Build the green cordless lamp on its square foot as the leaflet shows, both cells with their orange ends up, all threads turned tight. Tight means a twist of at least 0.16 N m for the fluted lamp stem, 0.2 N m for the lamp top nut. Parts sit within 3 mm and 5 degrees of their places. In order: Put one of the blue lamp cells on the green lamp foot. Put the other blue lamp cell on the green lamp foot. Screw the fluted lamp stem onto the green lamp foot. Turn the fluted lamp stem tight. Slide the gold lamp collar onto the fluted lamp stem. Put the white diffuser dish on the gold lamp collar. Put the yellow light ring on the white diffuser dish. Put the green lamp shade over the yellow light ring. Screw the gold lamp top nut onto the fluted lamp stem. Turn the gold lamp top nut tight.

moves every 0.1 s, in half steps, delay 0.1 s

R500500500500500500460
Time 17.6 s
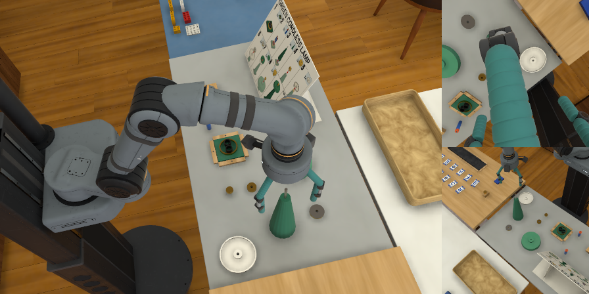C558 R516720350500600500518500402128e458639357

R498506514500498500460
R497518536500496500460
R492532564500492500460
R489542583500490500460
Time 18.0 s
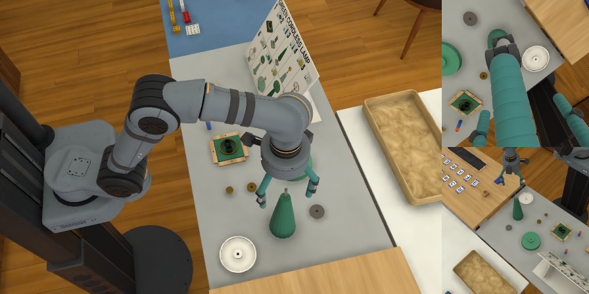C558 R516723355500600500520500402110e458639359

R488546595500488500460
R487548599500488500460
R487548599500488500460
R487550597500488500461
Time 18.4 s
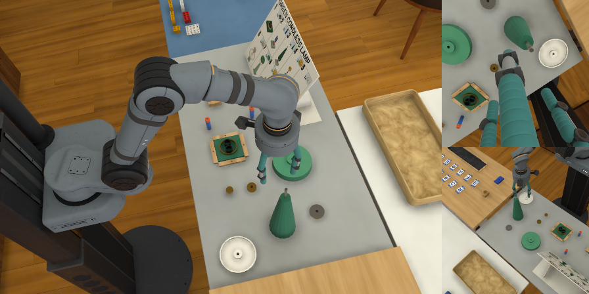C558 R513733375500600499528500404074e458639369

R487550597500488500500
R487550597502488500500
R487550599502488498500
R489548597500488498500
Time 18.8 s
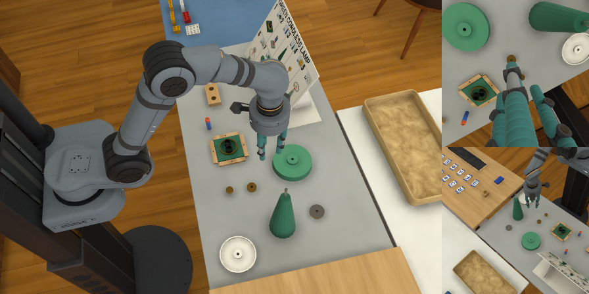C558 R511744397499600499537500407040e461641381

R487548599500486500500
R487548599502488500500
R489548598502488498500
R489548598502488498500
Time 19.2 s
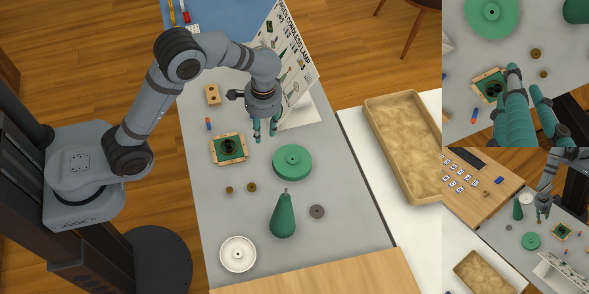C558 R508755418499600499545500411040e465646396

R487548599502488498500
R489548599500488498500
R489550599500486498500
R489550598502486500500
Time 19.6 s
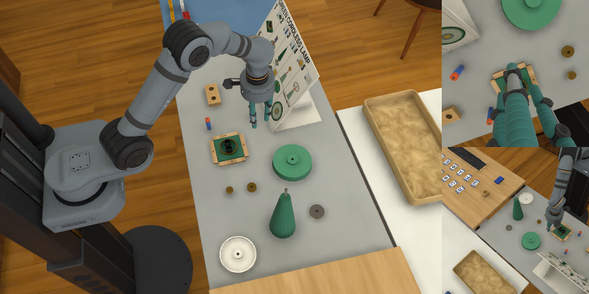C558 R506766440500600499553499415040e467655412

R489550597502488500500
R491548598502488498500
R490546592502488498500
R492542582502490498500
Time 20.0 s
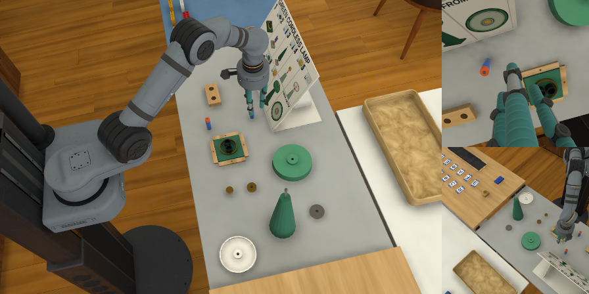C558 R504777461499600499561500421040e468667428

R495534562502492498500
R498526542502494498500
R501516522
hold
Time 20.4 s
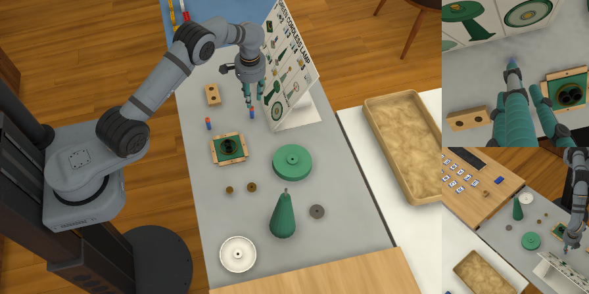C558 R502784473499600499565500424040e467678438

R502502500
hold
hold
R500510498
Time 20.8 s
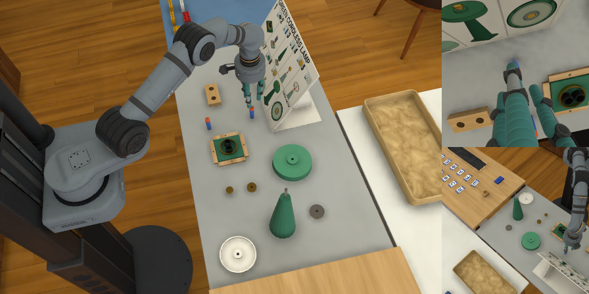C558 R502784474500600500565500424040e467679438

R501526494
R501540494
R501548496
R500548500
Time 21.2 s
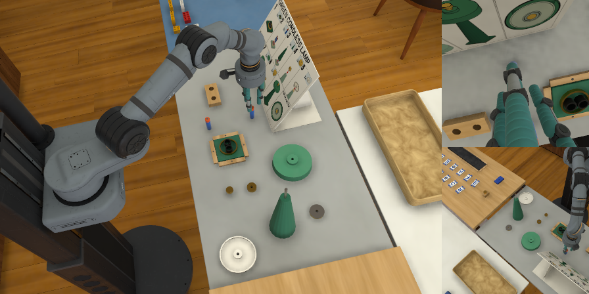C558 R503790473500600500565500424040e468682439

R500542502
R500532500
R500522498500498498469
R500514500
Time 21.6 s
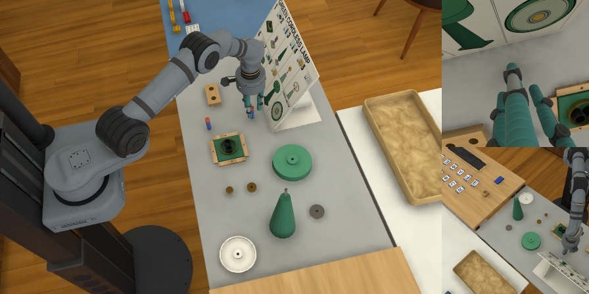C558 R502799473500600500565500424040e469689440

R500506500500502500500
hold
hold
hold
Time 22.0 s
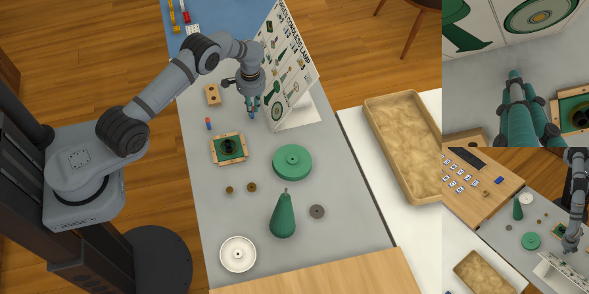C558 R502800473500600500565500424017e469690440

R500496500
R498486498500498500500
R495476493500496500500
R483472477500488500500
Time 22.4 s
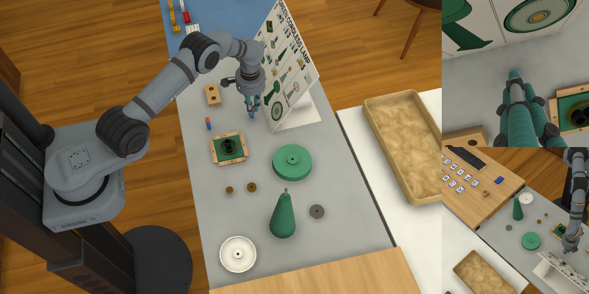C558 R502798472500600500566500425016e469689440

R470472459500480500500
R456468443500474502500
R447464433500470502500
R444466429498468502500
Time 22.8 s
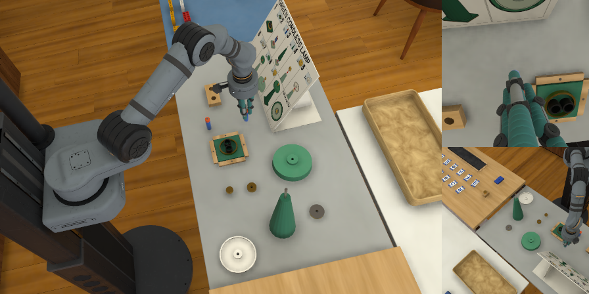C558 R495792463501600501577500436016e467676435

R442472427498466502500
R444484429497468504500
R447496435497472504500
R459504449498478502500
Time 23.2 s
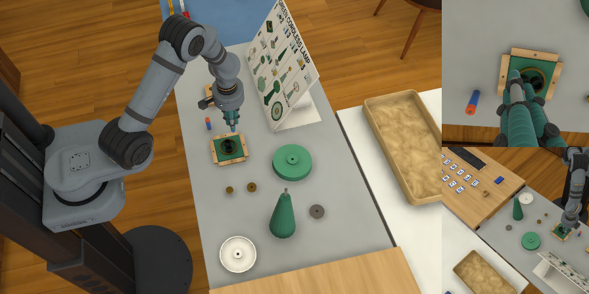C558 R483787448501600501590500456016e462663427

R469508463498482502500
R483516481
R495522495
R500516500500500500500
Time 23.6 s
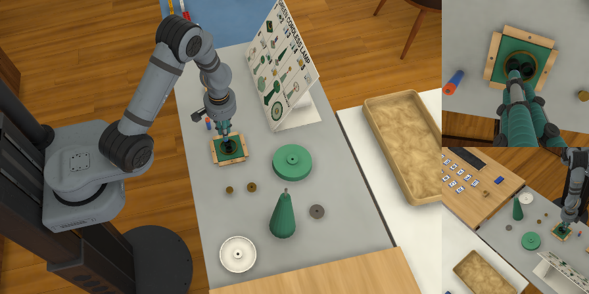C558 R477789441500600500594500466016e461661424

hold
hold
hold
R502500500
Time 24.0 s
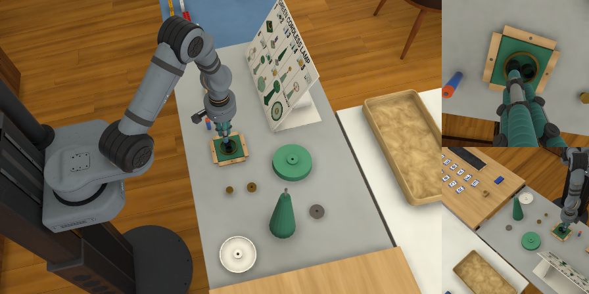C558 R477791441500600500594500466016e462662425

R506502501
R508504501
R504506501
R502508500
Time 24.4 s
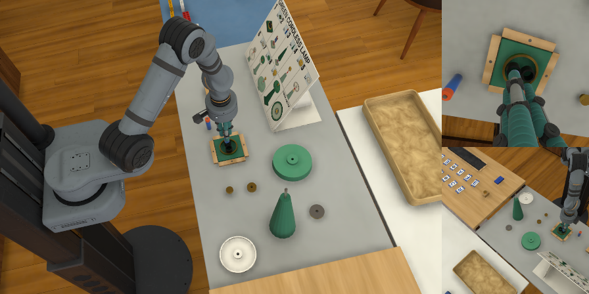C558 R478791441500600500594500466016e463663425

R500508500
R500510500
R500510500
R500510500
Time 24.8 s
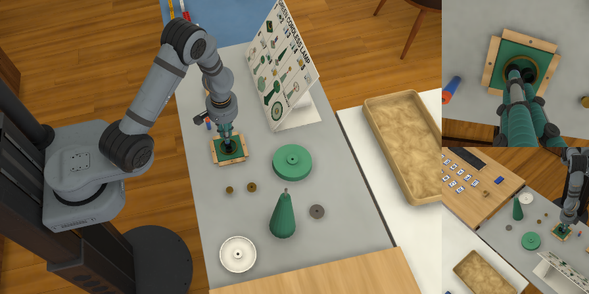C558 R478793442500600500594500466016e463665425

R500508500
R500508500
R500510500
R500510500
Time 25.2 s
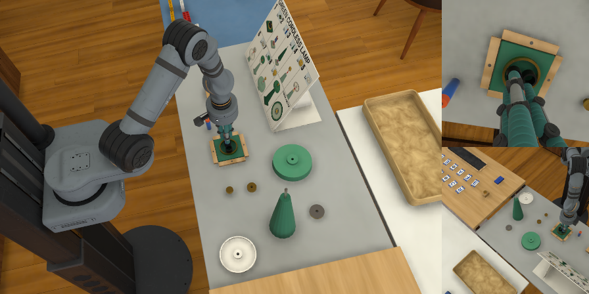C558 R478795442500600500594500466016e464666426

R500510500
R500508500
hold
R500500500
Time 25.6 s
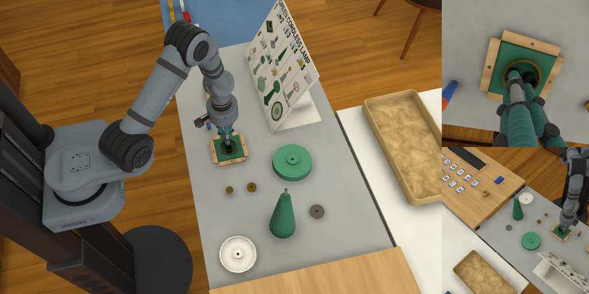C558 R478797442500600500594500466016e464668427

hold
hold
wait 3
R500500500500500500511
hold
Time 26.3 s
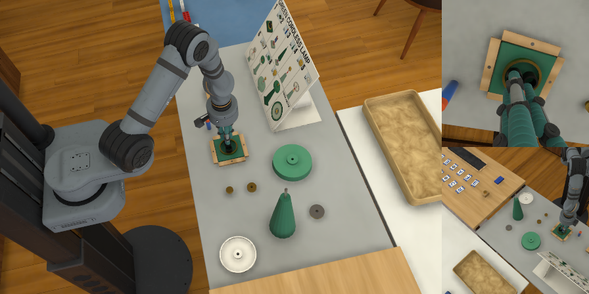C558 R478797442500600500594500466016e464668427

hold
hold
hold
hold
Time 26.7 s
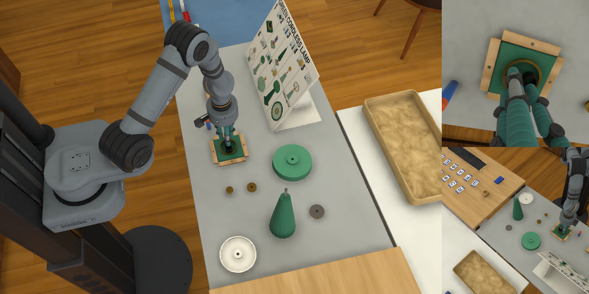C558 R478797442500600500594500466028e464668427

R500492500
R500472500
R498456500
R495454503
R488460510500500500512
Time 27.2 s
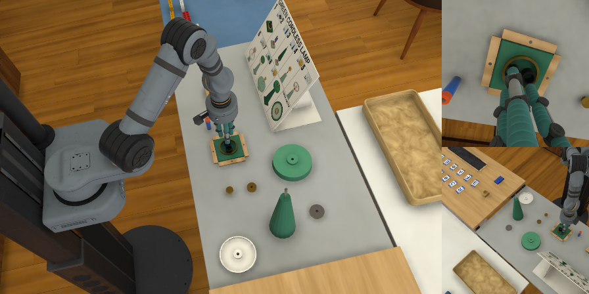C558 R478792442500600500594500466028e463663425

R474466524
R457472542
R446482561
R443494568500498502500
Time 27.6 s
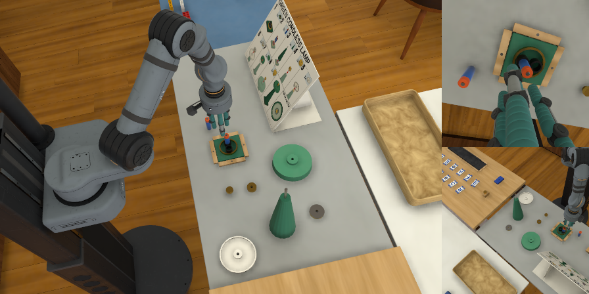C558 R473784447500600500594500466039e456657426

R450502565
R459506555
R470510538
R483512522
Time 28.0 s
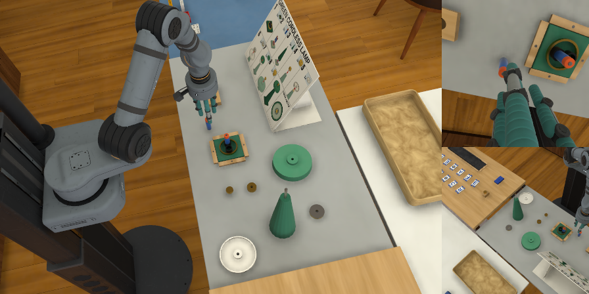C558 R462784460500600500594500467040e448658436

hold
R500502502
hold
hold
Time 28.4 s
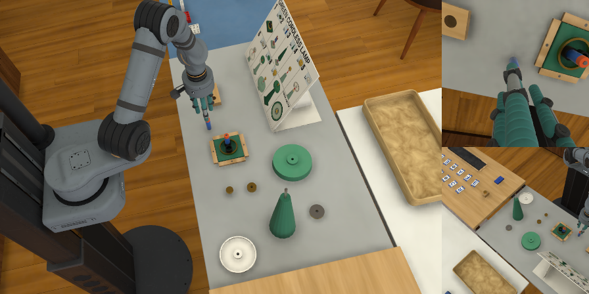C558 R460785463500600500594500467040e447660438

R502524500
R506548499500502500500
R506558499
R504554501500500498500
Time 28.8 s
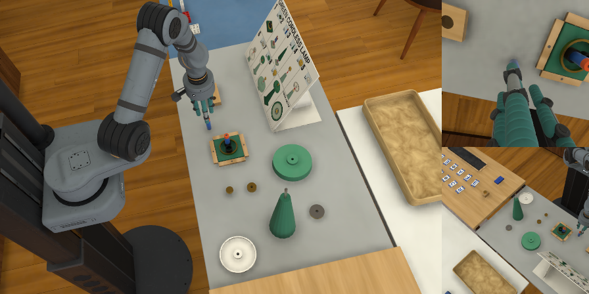C558 R460790463500600500594500466040e448664441

R500542500
R498528500500498500469
R500514500
R502504500500502500500
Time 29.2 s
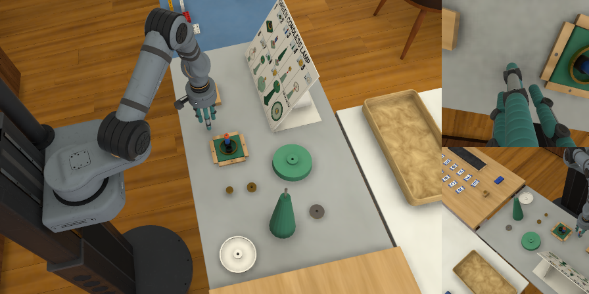C558 R461800463500600500594500467039e450671444

hold
R498500500
hold
hold
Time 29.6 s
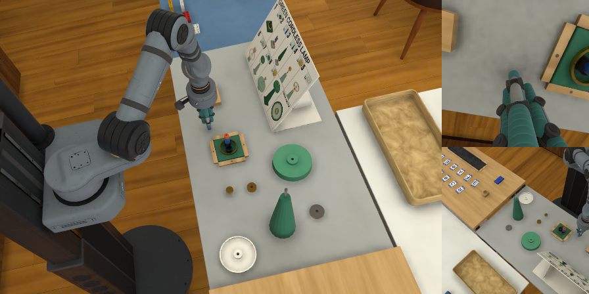C558 R461800463500600500594500466017e450672445

hold
hold
R501486496
R502474488
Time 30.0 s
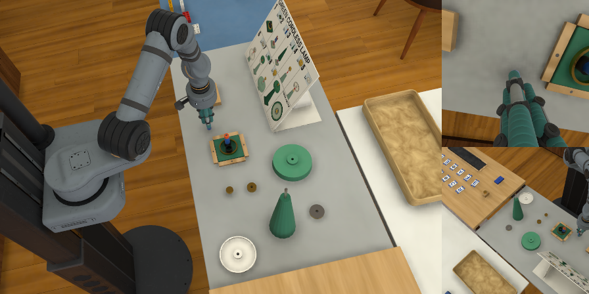C558 R461800463500600500594500466016e450672445

R505466466
R509464443500500500500
R516464423
R522464410
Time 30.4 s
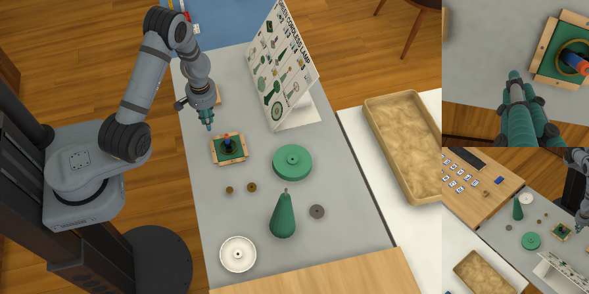C558 R462794456500600500594500466016e451665438

R530468409
R537474419
R551486445
R559496472
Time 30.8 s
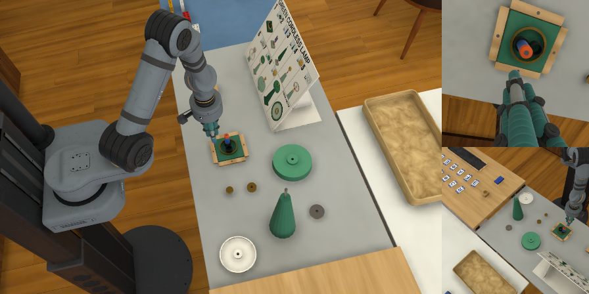C558 R468787438500600501594500466016e456657424

R554506494
R540514506
R521522507
R508526503
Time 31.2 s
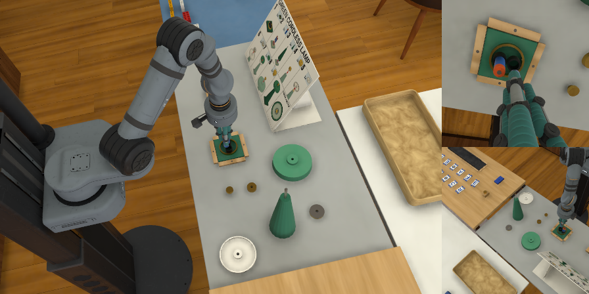C558 R478788435499600500594501466016e463659419

R500518500
hold
hold
hold
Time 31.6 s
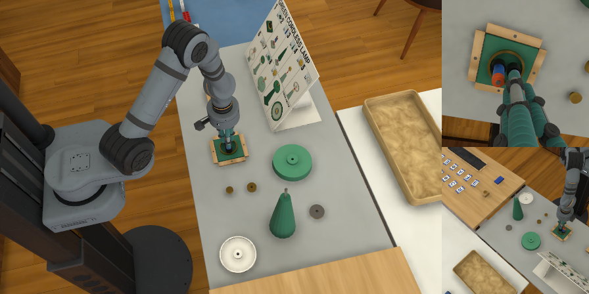C558 R479791435500600500594500466016e465662421

hold
R500500502
R500502502
R500506502
R502510500
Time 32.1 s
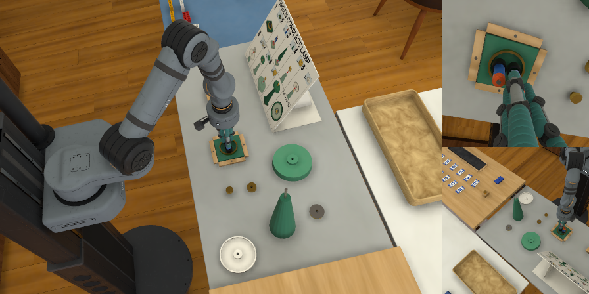C558 R479791435500600500594500466016e465662421

R502510500
R500510500
R498510500
R500510500
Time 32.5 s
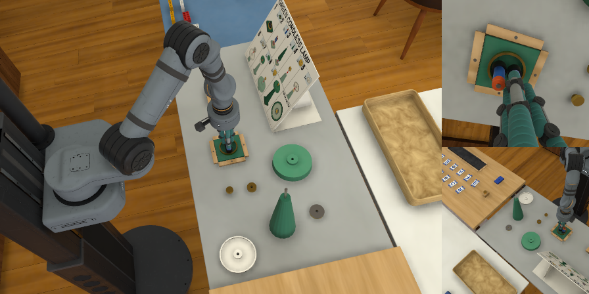C558 R479794435500600500594500466016e465664422

R500510500
R500512500
R500512500
R500510500
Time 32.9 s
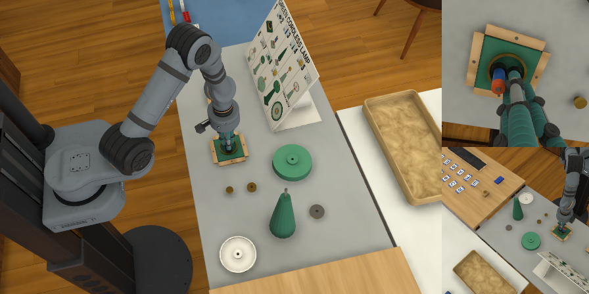C558 R479796435500600500594500466016e466666423

hold
R500500500
hold
hold
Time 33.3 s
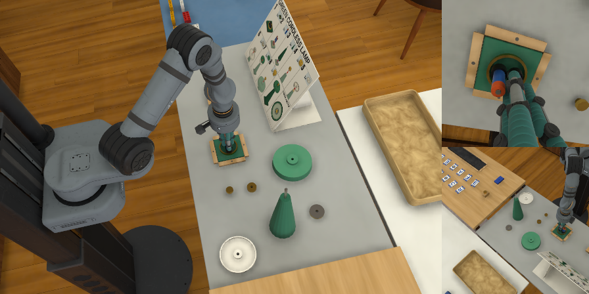C558 R479797435500600500594500466016e466667423

hold
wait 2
R500500500500500500511
hold
hold
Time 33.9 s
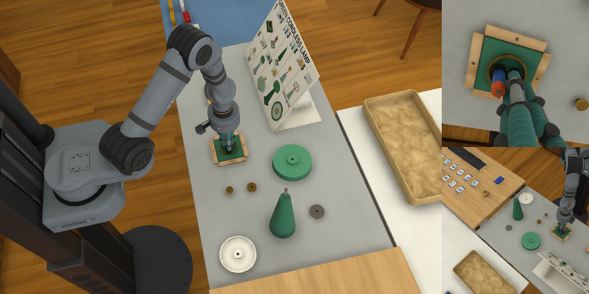C558 R479797435500600500594500466017e466667423

hold
R500498500
R500482500
R500462500
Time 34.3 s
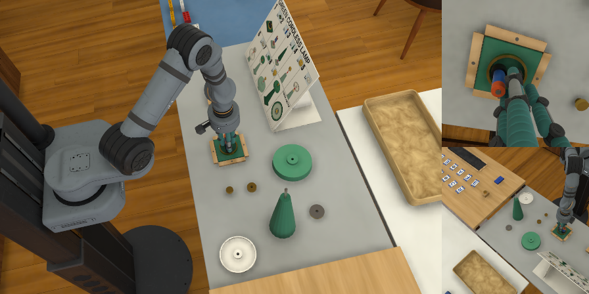C558 R479797435500600500594500466028e466667423

R500454498500498500500
R503458492500496500532
R513460478500492500500
R526460461500484502500
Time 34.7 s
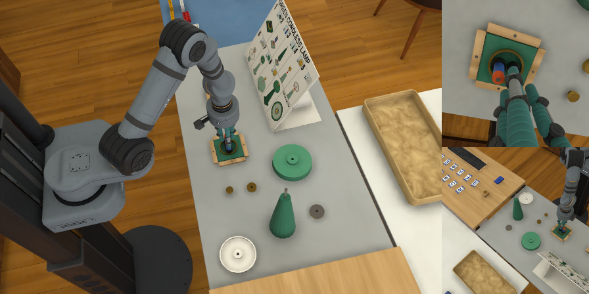C558 R479788435500600500595500467028e464660419

R537454443500478502500
R544448434500474500500
R547444428500472500500
R550442427500470500500
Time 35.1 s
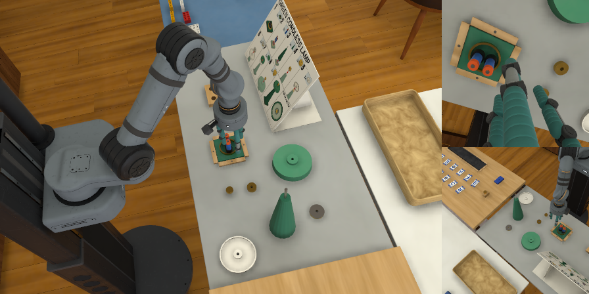C558 R487778423500600500598500482058e464652406

R551442429500470500500
R551442431498470500500
R553440431498472500500
R553440431498472502500
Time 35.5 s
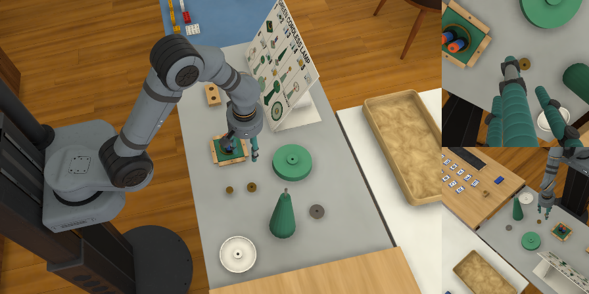C558 R497765408500600501600500505060e464646390

R549442429500470502500
R546444426500470500500
R543444419500470500500
R539446419498472500500
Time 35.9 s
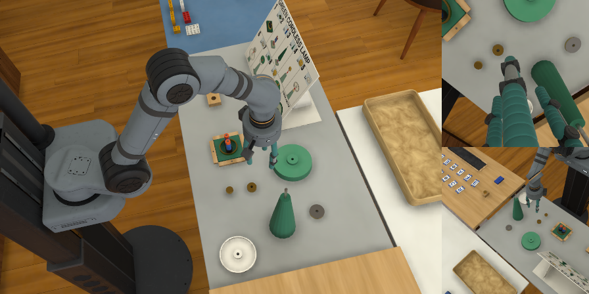C558 R508752392500600501596500527060e463643377

R537448419498472500500
R537448419500470500500
R532454424500472500500
R528462433500478500500
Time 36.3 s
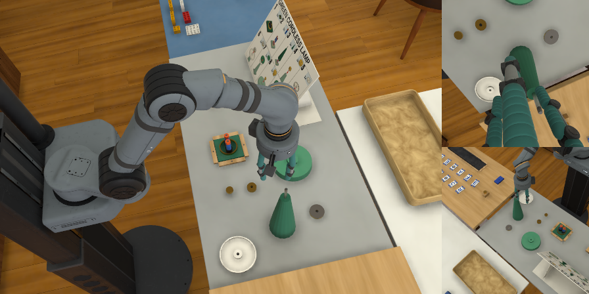C558 R515740374500600501588500547060e462642366

R522474451498484500500
R515488468498488500500
R507498483
hold
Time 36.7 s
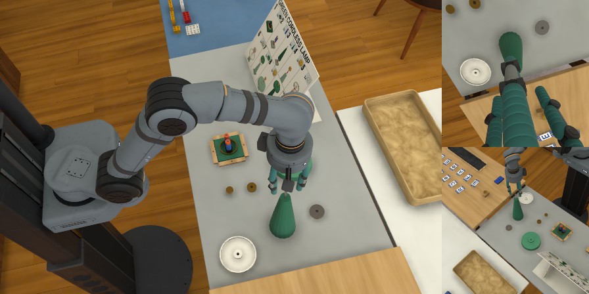C558 R520734363499600500581500559060e464643360

hold
hold
R502500502
hold
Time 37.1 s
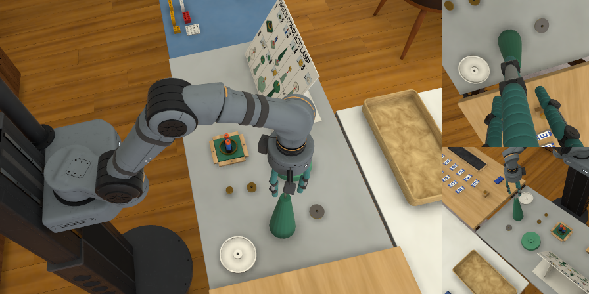C558 R520734362500600500581500559060e464644360

R500508500
R500530500
R502556500
R502580500
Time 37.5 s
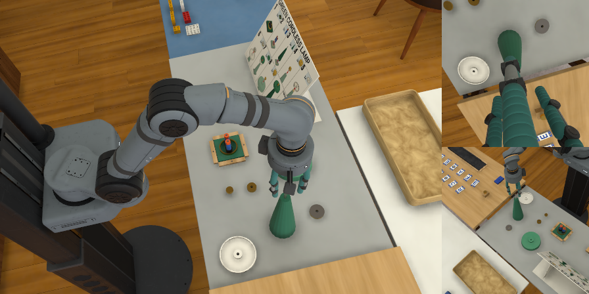C558 R520737362500600500581500559060e465644360

R502590500
R502586500
R500574500
R500562500
